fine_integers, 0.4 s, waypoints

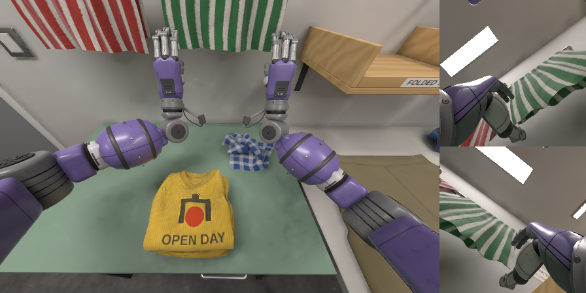R 667 -148 1143, 93 -1 37, -37 0 93, 69, tips 15 5 125, 21 88 125, 4 89 125, -12 89 122. L 665 117 1150, 93 0 37, 37 0 -93, 69, tips 15 -5 125, 21 -89 125, 4 -89 125, -13 -89 121. Base. Head 0 45. Camera 186 0 1249, 71 0 -71, 0 -100 0
66735,-14805,114333,9259,9172,13641,6870,1482,471,12453,2105,8831,12515,400,8851,12528,-1231,8894,12163,66451,11715,115001,-9230,9281,-13695,6869,1478,-496,12458,2096,-8860,12507,407,-8869,12491,-1287,-8931,12133,0,0,0,-15,7838

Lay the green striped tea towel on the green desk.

69484,-14895,115408,7393,7339,14407,6872,1485,478,12455,2103,8845,12515,402,8865,12530,-1229,8908,12164,69203,11751,116061,-7321,7434,-14462,6893,1482,-482,12456,2092,-8875,12506,411,-8884,12493,-1284,-8946,12133,-5,10,0,-16,7834
